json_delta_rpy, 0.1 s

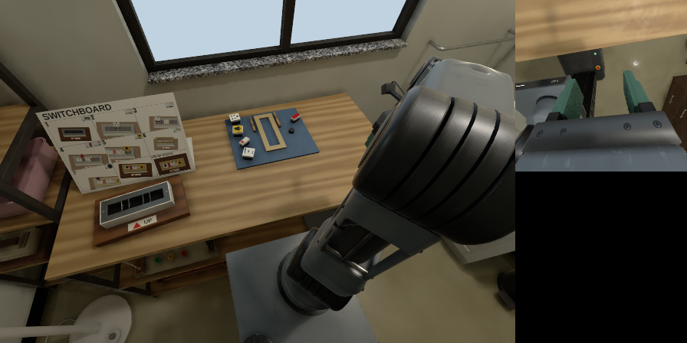R 292 -270 292, 8 0 -100, 2 -100 1, 61. Base. Camera 9 148 713, 55 -15 -82, -26 -97 0

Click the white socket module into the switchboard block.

{"arm": {"position": {"x": 23.0, "y": 14.3, "z": -8.2}, "rotation": {"roll": -0.1, "pitch": -1.3, "yaw": 0.2}}}
